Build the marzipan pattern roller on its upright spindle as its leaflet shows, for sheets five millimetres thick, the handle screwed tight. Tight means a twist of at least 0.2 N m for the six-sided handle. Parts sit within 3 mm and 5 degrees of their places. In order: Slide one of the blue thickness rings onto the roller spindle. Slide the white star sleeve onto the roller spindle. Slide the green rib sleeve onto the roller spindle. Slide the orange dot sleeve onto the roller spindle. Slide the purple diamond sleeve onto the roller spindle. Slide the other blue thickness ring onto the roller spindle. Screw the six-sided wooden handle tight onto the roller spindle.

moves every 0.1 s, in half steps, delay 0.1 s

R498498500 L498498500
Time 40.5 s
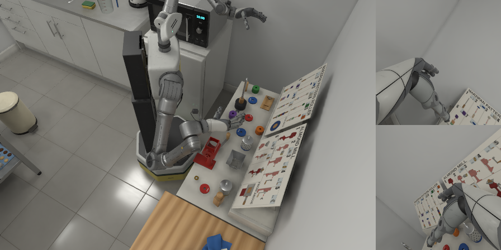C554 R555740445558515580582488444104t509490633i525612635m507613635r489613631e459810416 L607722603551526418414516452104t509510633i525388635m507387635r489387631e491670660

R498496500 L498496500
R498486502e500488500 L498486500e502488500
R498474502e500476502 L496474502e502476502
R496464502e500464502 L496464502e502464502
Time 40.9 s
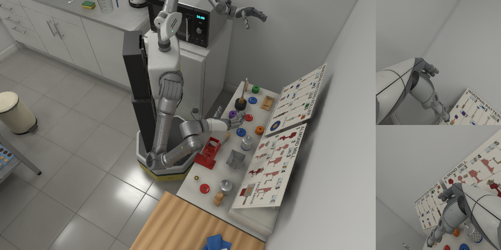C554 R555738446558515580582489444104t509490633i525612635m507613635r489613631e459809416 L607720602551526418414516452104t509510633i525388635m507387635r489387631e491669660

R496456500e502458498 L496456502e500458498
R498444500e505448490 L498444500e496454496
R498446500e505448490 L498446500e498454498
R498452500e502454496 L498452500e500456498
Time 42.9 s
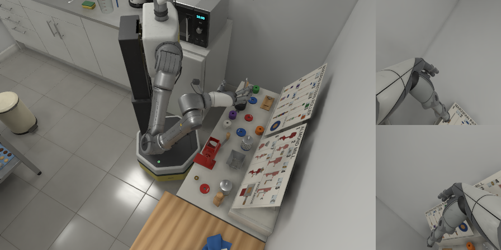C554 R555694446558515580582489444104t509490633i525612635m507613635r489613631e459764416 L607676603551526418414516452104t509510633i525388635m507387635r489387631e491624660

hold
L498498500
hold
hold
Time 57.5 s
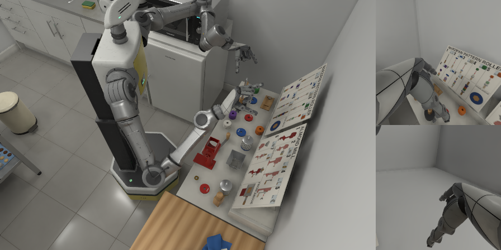C554 R573694426599515500514409540072t509490633i517608636m506547580r489543571e464761376 L579721506535579450418500442074t509510633i516388634m507453580r490457571e523693602

R527578558588496568500e554462493
R519582551582506565500e550462494
R510582543574514562500e548462496
R501580534565522556500e546462496
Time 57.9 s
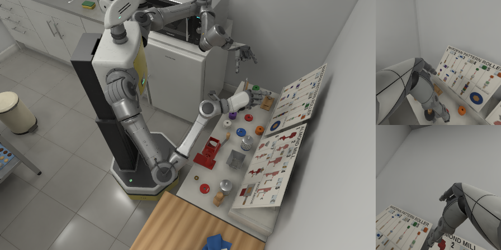C554 R580712439581551528557420482072t509490633i517608636m506547580r489543571e474755375 L579721506535579450418500442074t509510633i516388634m507453580r490457571e523694602

R494578523557528551500e542462498
R489574511546532546500e538464499
R484566503538536541500e538464499
R480560496531538535500e534468501
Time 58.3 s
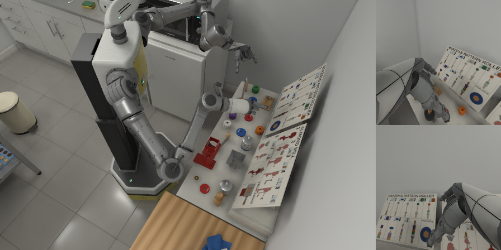C554 R579730444566564540572461443072t509490633i517608636m506547580r489543571e482748374 L579721506535579450418500442074t509510633i516388634m507453580r490457571e523693602

R477554490527540528500e530470501
R477546486520538522500e528472501
R478536484514534519500e526474502
R478528482509532515500e522478504
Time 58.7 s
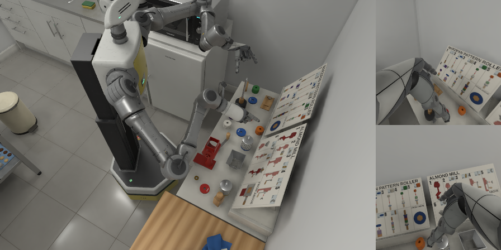C554 R574742442563569536558489419072t509490633i517608636m506547580r489543571e487742374 L579721506535579450418500442074t509510633i516388634m507453580r490457571e523694602

R480522482507528511500e518482504
R483516485505522508500e514486503
R487512489503516506500e512488503
R489506493500512504500e510490503
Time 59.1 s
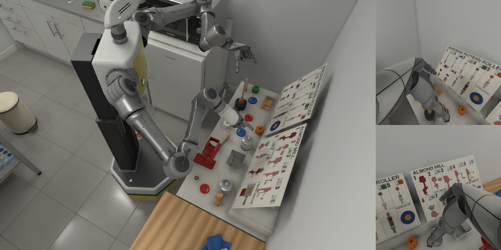C554 R571748438564572527540499408072t509490633i517608636m506547580r489543571e490739374 L579721506535579450418500442074t509510633i516388634m507453580r490457571e523694602

R494502497
hold
hold
hold
